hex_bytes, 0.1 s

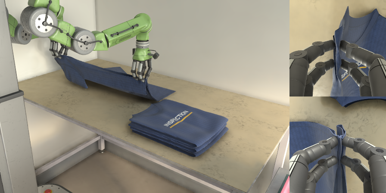R -5 480 1335, 0 100 0, -60 0 -80, 3, tips 18 -6 147, 18 14 146, -18 12 146, -18 -8 146. L -484 480 1692, 0 100 0, 60 0 80, 2, tips 18 8 146, 18 -11 146, -18 -11 146, -18 8 147. Base. Camera 631, 1 40 92, 100 -2 0

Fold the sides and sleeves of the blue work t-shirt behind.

802845864800800800FFF8008008008008008008008008008008008007FC7BE869800800800FFF800800800800800800800800800800800800800800800
